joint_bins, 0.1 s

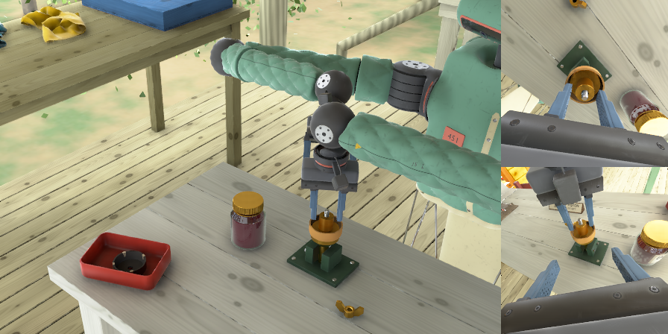R joints 98 58 -78 139 -115 59 52, 625 -95 167, 64 52 -56, 63 -78 0, 89. L joints 106 27 -88 101 106 -96 -66, 724 -15 137, -1 0 -100, 63 -78 -1, 42. Torso joints 562. Camera 1557 631 902, -58 -61 -53, -72 69 0

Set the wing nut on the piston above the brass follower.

128 128 128 128 128 128 128 205 132 128 127 126 132 127 139 97 128
